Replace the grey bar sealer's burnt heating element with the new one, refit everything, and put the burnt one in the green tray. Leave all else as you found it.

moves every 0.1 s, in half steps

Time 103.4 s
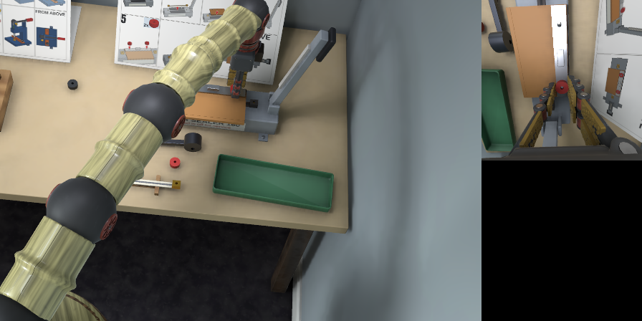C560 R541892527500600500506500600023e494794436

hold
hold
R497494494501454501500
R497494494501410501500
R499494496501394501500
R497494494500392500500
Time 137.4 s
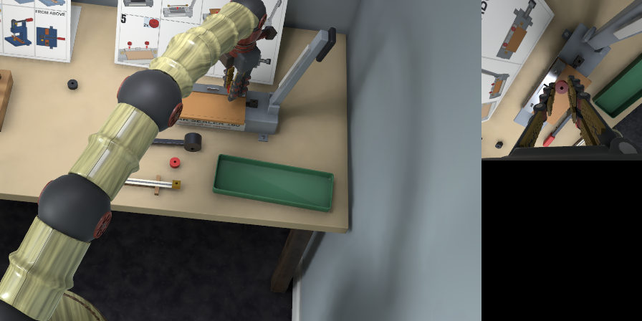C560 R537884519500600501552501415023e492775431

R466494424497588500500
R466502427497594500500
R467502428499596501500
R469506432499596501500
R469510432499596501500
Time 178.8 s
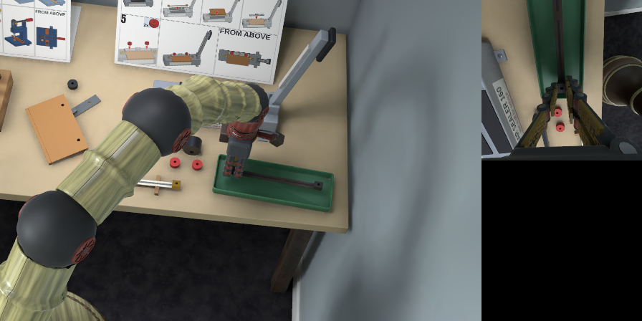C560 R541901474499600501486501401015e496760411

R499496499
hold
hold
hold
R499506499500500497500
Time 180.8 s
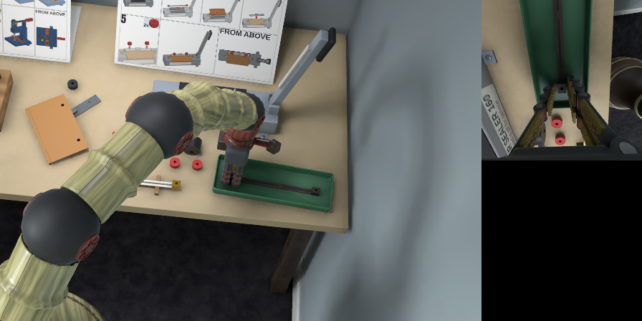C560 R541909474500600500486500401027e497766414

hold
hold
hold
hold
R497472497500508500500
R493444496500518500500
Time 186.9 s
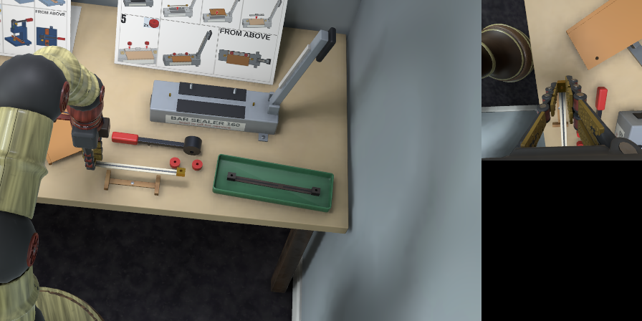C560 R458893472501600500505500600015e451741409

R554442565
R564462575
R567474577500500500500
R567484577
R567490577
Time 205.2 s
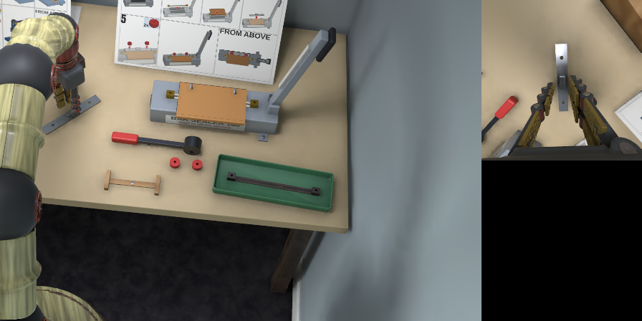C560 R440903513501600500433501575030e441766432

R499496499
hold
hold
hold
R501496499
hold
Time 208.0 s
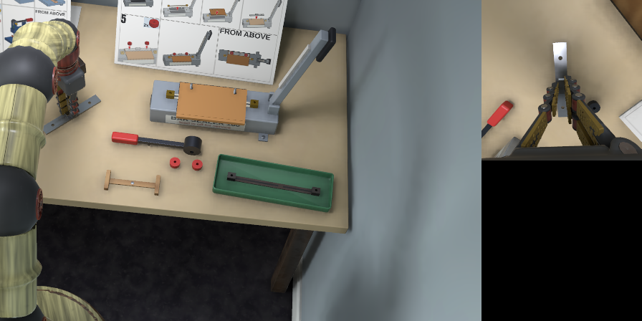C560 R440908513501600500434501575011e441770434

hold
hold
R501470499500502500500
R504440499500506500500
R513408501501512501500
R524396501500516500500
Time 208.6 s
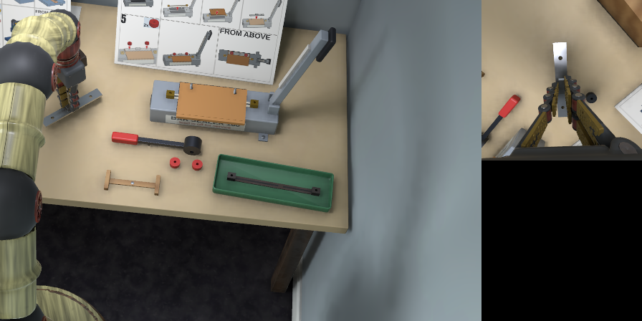C560 R441898513501600500438500578011e442763431

R542396505500520500500
R561408510500522500500
R579428514500522500500
R591444517500524500500
R600464515499526501500
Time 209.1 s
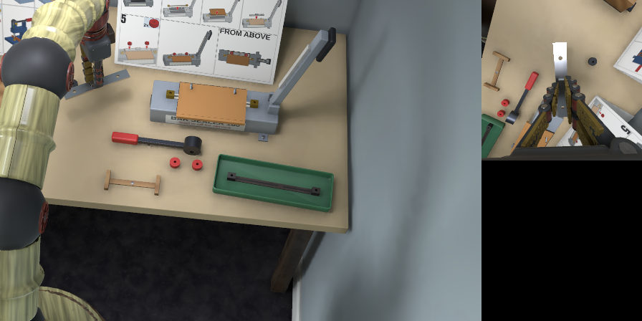C560 R456878516500600500453500588011e451753426

R603476515500526500500
R605490514500526497500
R603496515500526497500
R605504514500524500500
R605506514501524499500
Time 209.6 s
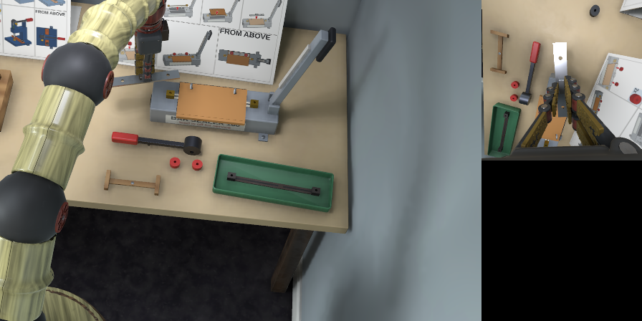C560 R488875521500600499478501598011e466760430

R605510514501524499500
R603510515501522499500
R602514514501522499500
R599518514501520499500
R586520510501516499500
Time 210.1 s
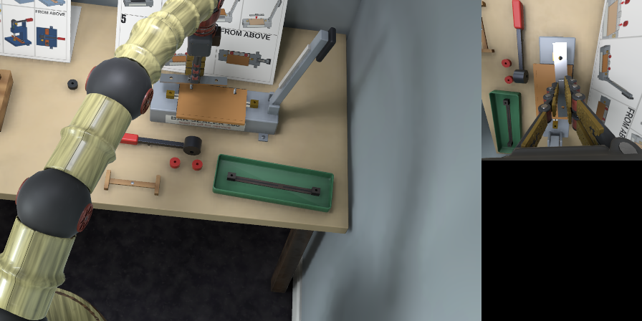C560 R517880526499600499499501600011e481775434

R568522508501512499500
R541522504
R517520500501504499500
R503510497
hold
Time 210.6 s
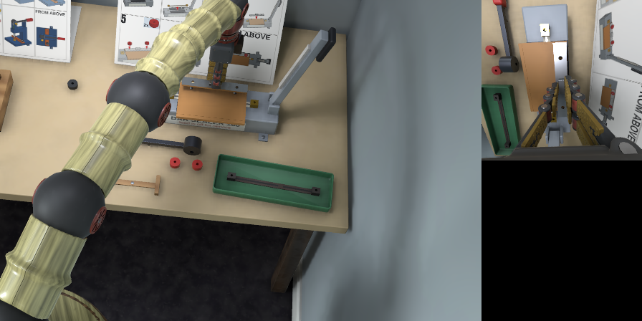C560 R528886527499600499506501600011e487785436

hold
hold
hold
R497496497
R496496496
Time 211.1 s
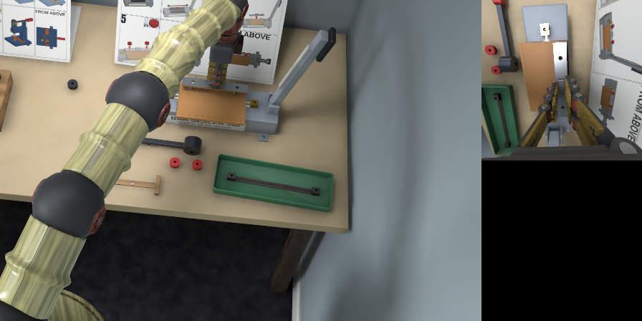C560 R528887527499600500506500600011e487785436

R496494496
hold
hold
hold
R497498497500500497500
R497502497
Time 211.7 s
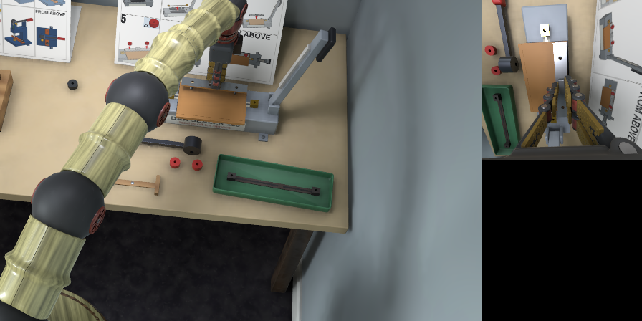C560 R528887528500600500506500600011e487785436

R497506497
R499508496
R499504496
R500498497
hold
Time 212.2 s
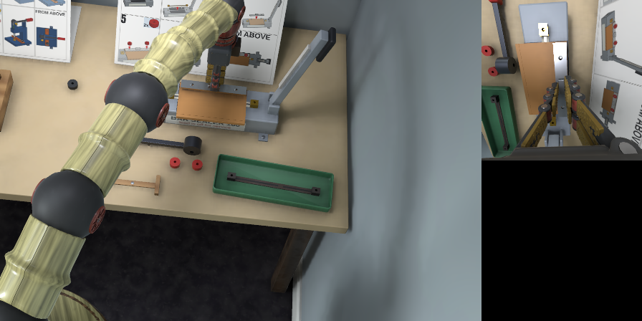C560 R527889528500600499506501600011e487786436

hold
hold
R499494496
R499500496
R499506496
R499508496
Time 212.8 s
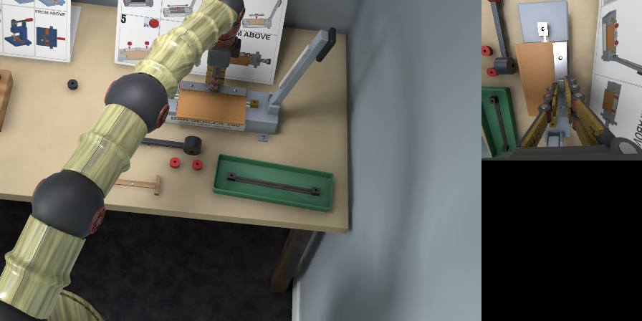C560 R527891528500600500506500600011e487787436

R500506497
R500502497
R499500496
hold
hold
R499500496500500500518
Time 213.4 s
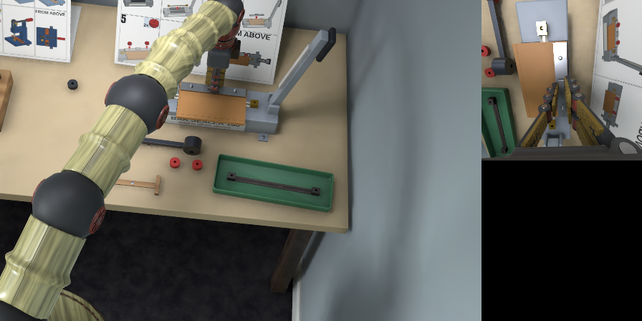C560 R527892528501600500506500600011e487788437

hold
hold
hold
hold
hold
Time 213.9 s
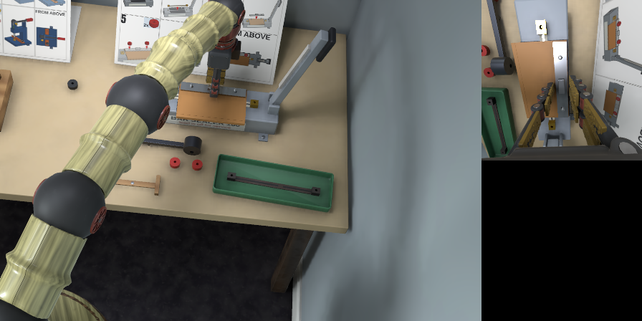C560 R528893528501600500506500600030e487789437

hold
hold
R499496496
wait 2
R496476493500496500508
R493458484500488500500
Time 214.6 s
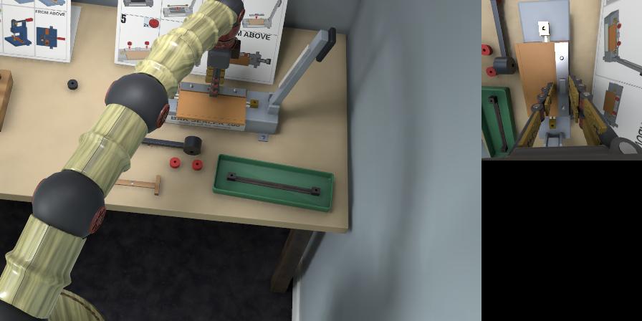C560 R527891527500600499505501600030e487787436

R481458462501470499500
R469474432500450500500
R460488415500432500500
R459500408499418501500
R457510407499412501500
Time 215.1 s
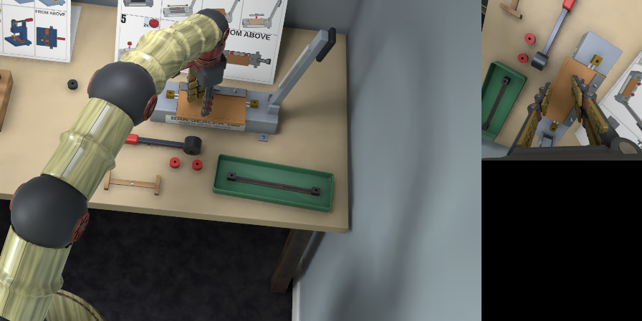C560 R518887508501600500447500585038e482765426

R457516410499410501500
R456520411499410501500
R457526413499412501500
R464536422499424501500
R470544436499438501500
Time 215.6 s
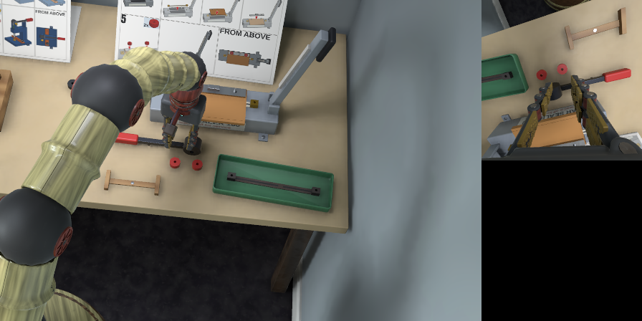C560 R507896485500600501403500523038e477754416

R481546462499458501500
R491538483500474500500
R497522492
hold
R499494496500500500500
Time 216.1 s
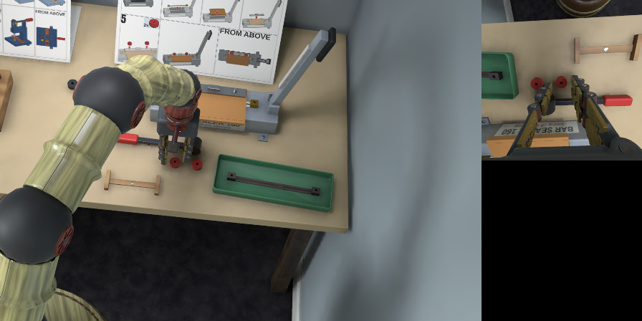C560 R506903482500600500400500506038e477757417

hold
R499498499
R500508497
R500518494
R500520494
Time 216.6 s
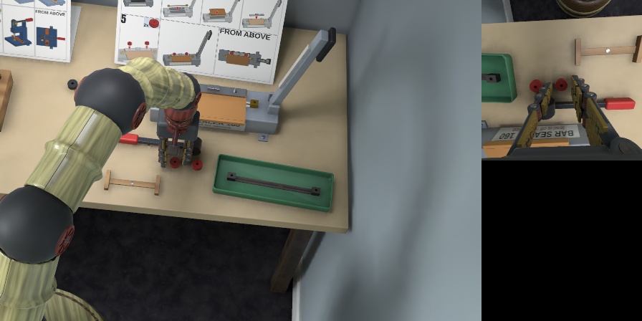C560 R506906481500600500400500506038e478758418

R499514499
R499510499
R499508499
R500506497
R500502497
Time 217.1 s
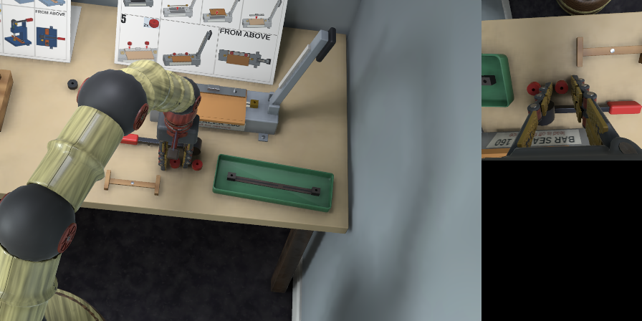C560 R506910482500600500400500506038e478761419

Re504504516
R497498497
hold
hold
R500494497500500500480
hold
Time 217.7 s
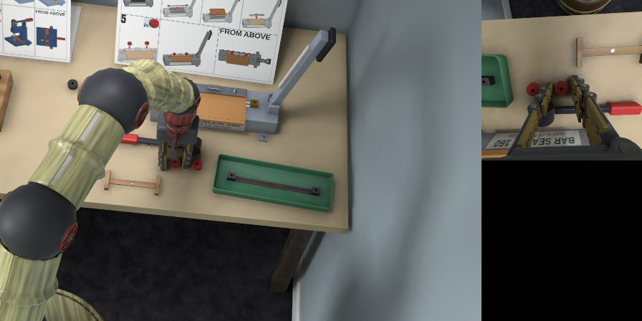C560 R506910482500600500400500506038e479761420

hold
hold
hold
hold
hold
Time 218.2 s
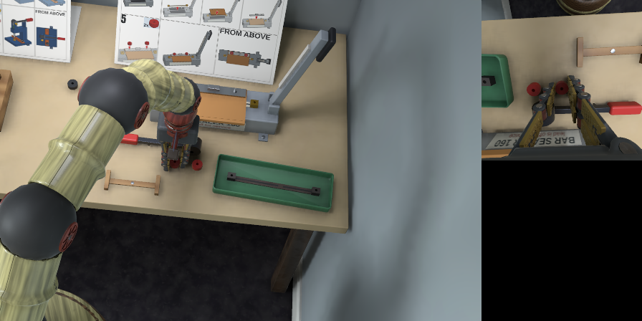C560 R506910482500600500400500506024e479761420

hold
R497496497500500500491
hold
hold
hold
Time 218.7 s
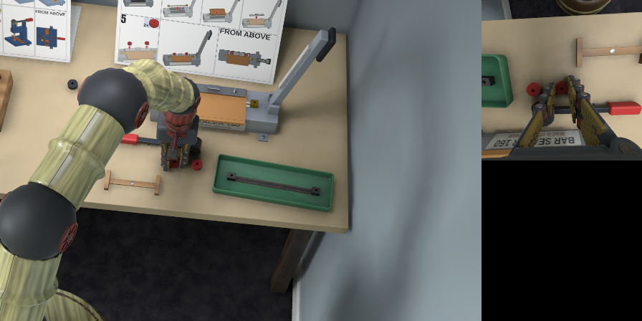C560 R506910482500600500400500506023e479761420

hold
hold
R500470500
R500440503
R504416513
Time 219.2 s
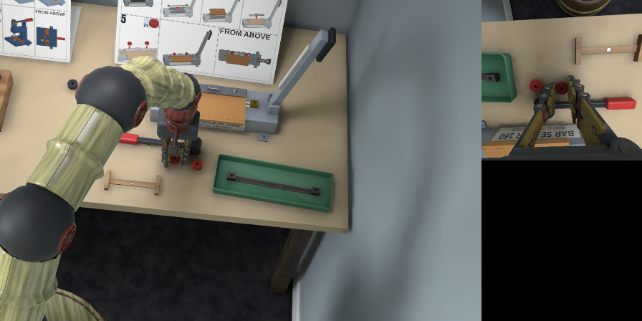C560 R506906482500600500400500506023e478757418

R507412527
R513430555
R516454581
R517472596
R516478603
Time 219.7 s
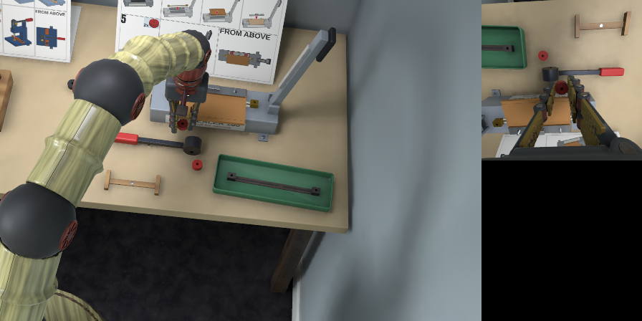C560 R510888499500600499400500506023e478757422

R513480603
R510482600
R510488589
R507496572
R504506547
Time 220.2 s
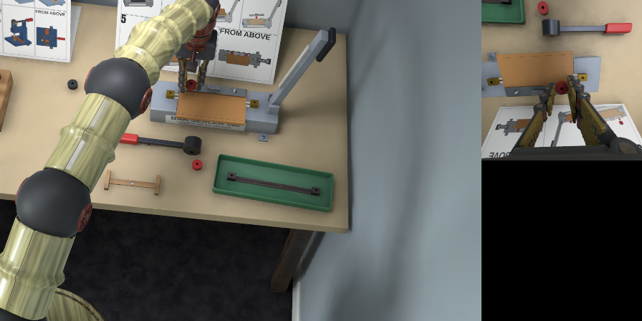C560 R513885523500600499400500506023e479775435

R502512521
R500508506
hold
hold
R499496496
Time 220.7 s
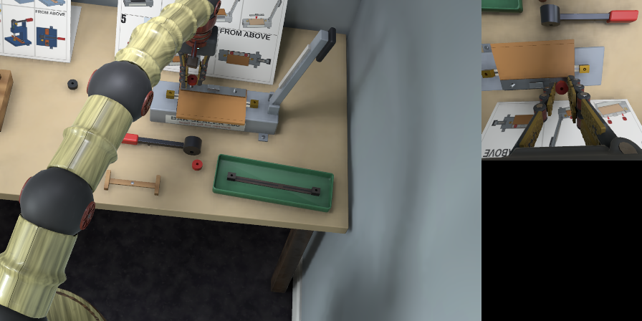C560 R513888528500600500400500506023e480779437

hold
R499500496
R499502496
R499506496
R499508496
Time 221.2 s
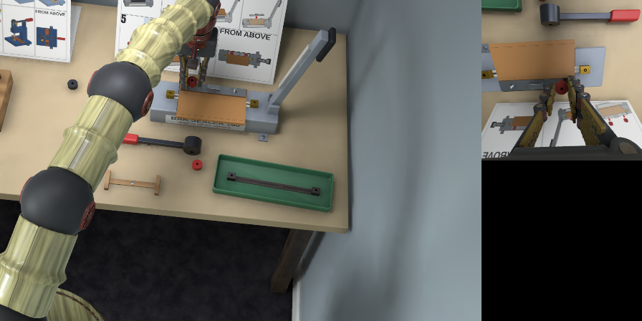C560 R513889528500600500400500506023e480780437

hold
hold
R500498497
hold
hold
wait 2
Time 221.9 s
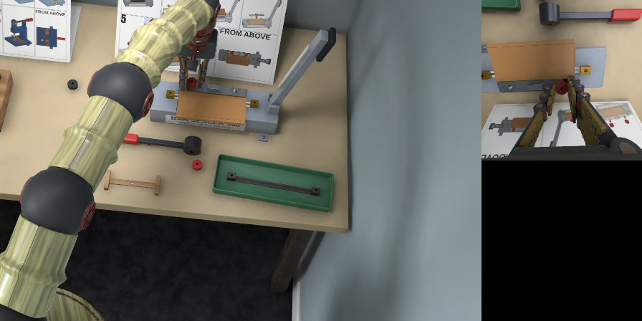C560 R513890528500600500400500506023e480781437

R500500497
R500504497
hold
hold
R501500496501544499500
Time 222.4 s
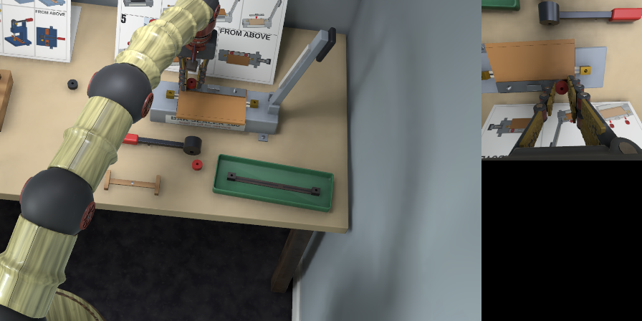C560 R513891528500600500401500510023e480782437

R500500494500588500500
R500500494499606499500
R500500494499608499500
R499500496499608499500
R499500496499606499500
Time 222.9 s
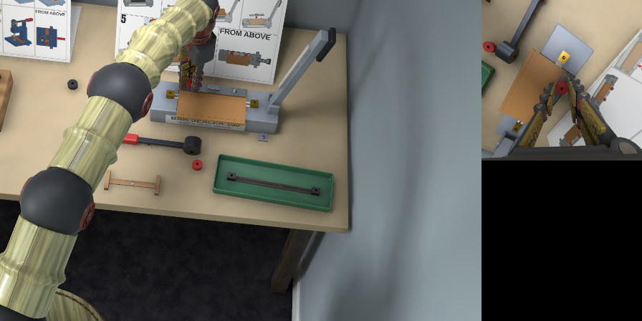C560 R513891528500600501445499583023e480781437

R499500496499606499500
R499500496497608500500
R499500496497608500500
R499500496497608500500
R499500496497608500500
